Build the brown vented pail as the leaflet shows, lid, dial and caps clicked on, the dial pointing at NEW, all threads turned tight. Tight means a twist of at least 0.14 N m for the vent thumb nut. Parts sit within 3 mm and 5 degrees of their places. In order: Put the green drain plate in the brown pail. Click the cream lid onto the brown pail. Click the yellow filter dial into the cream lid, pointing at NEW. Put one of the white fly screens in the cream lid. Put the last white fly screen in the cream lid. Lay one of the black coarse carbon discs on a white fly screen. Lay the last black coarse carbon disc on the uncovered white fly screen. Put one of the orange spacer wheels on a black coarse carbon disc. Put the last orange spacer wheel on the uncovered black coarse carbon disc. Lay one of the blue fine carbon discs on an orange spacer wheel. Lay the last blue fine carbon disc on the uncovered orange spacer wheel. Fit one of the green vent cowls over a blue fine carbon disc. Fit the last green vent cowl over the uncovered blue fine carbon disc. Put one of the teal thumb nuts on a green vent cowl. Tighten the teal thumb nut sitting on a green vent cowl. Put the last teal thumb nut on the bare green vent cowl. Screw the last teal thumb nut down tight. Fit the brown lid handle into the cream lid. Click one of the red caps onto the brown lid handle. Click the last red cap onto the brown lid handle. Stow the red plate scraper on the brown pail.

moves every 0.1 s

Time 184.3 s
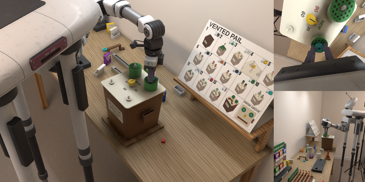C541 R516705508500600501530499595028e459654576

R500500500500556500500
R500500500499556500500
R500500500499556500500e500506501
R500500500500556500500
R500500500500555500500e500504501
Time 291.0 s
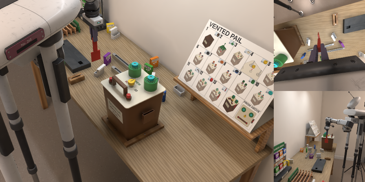C541 R451696568499600500440499580011e360646567

R542466466
R541466464e549481518
R541465463e552485516
R539465463e556489516
R538466461e558488514
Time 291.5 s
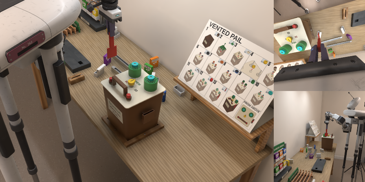C541 R473677548500600500440500580011e387635576

R537470459e562490511
R537475456e566492506
R538484453e568494501
R538493450e571498496
R537498448499500500500e570500491
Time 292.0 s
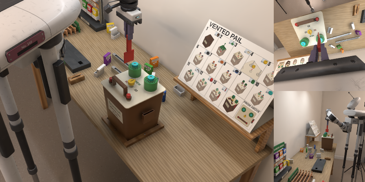C541 R494668524500600500440500580011e423631579

R535500446e569501485
R534500445e565500479
R532501445e563503474
R528505449e554503472
R523511455e549512475
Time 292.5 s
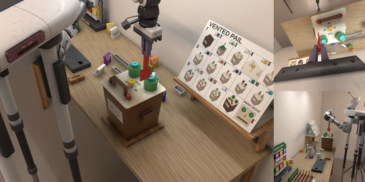C541 R511669495500600500440500580011e457631567

R515524469e536519485
R509539483
R504552494
R501556498
R500547500
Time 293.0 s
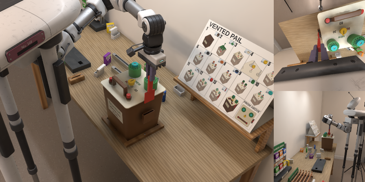C541 R515693488500600500440500580011e469641564

R500534500
R499521500e503513503
R499512500e502509502
R500506500
R501504501
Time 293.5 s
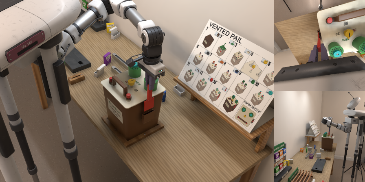C541 R515701488500600499440501580011e470647566

hold
hold
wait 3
R499501499
R499504499
R500506499501500500500
